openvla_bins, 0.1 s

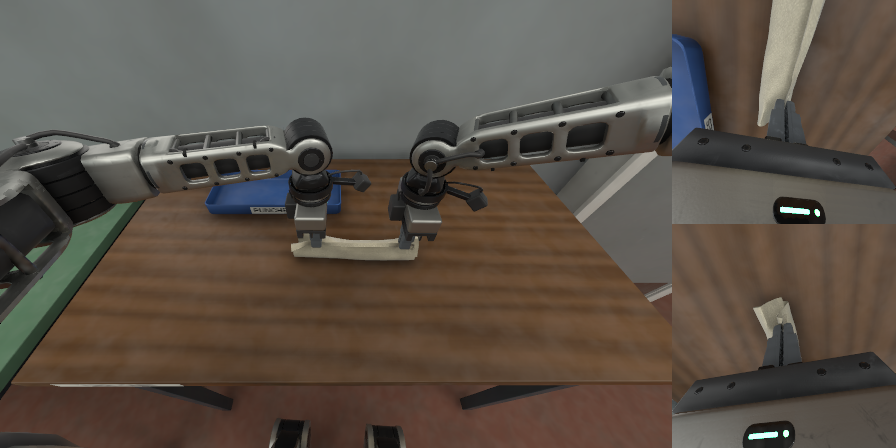R 138 35 495, 0 66 75, -2 75 -66, 2. L -39 32 498, 0 67 74, -1 74 -67, 2. Base. Head 3 49. Camera 1307, 0 -66 -75

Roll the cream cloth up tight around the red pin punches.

128 121 134 128 128 128 9 128 122 133 128 128 128 7 128 128 128 128 128
